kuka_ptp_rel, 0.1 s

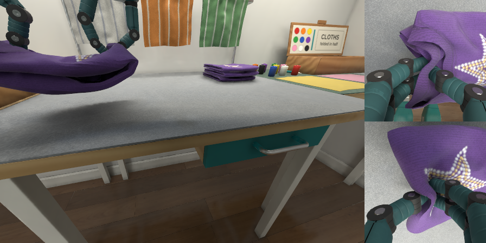R joints 119 43 -68 92 101 -87 -26, 497 31 894, -5 20 -98, -22 95 21, 0, tips 0 -2 145, 12 12 146, -12 13 146. L joints 105 79 -57 119 -77 85 -11, 466 173 896, 6 -21 -98, 23 -95 21, 0, tips 0 10 145, 12 -4 146, -12 -4 147. Torso joints 346. Base. Head -15 28. Camera 179 -24 894, 85 -23 -47, -26 -97 0

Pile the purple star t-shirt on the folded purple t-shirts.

R: PTP_REL {A1 0.17, A2 -0.03, A3 -0.07, A4 0.37, A5 -0.10, A6 0.15, A7 1.36}
L: PTP_REL {A1 -0.13, A2 0.24, A3 0.16, A4 -0.28, A5 0.26, A6 0.06, A7 -1.58}
